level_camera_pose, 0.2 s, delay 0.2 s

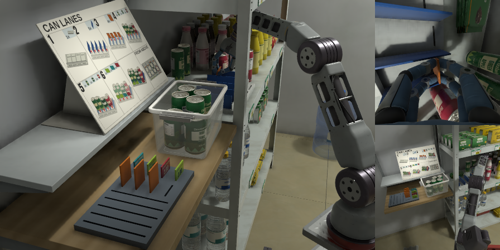R 128 521 1593, -43 89 13, -83 -45 32, 0, tips 19 -8 145, 18 8 146, -18 8 146, -18 -7 145. Base. Camera 600, 0 44 90, 100 1 0
R532630648457589513417455532000t500500500i500500500m500500500r500500500 B500500500

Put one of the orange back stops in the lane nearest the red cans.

R530631650450586508421450535000t500509496i500487495m500487494r500513494
